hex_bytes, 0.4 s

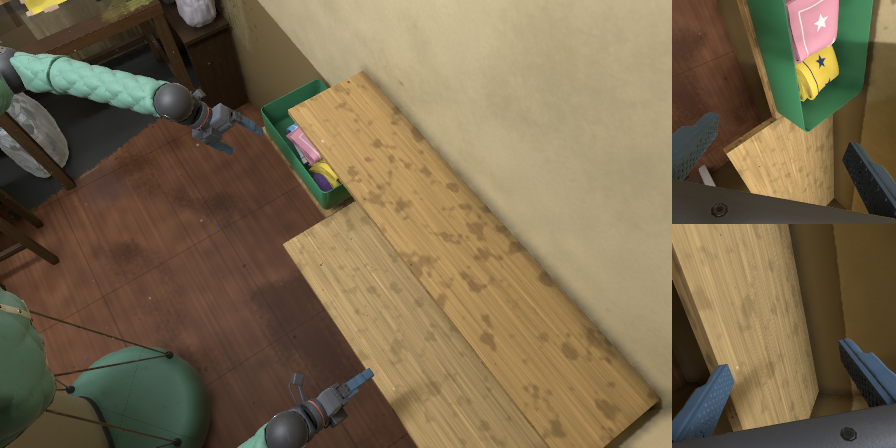R 35 1173 156, 75 39 54, 32 -92 23, 93. L -265 1053 756, 63 78 3, 78 -63 4, 110. Base. Camera 2079, -2 90 43, 100 2 0

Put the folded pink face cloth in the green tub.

8288317CE82D7FB7F60D263870372777D90A6CB000800800800
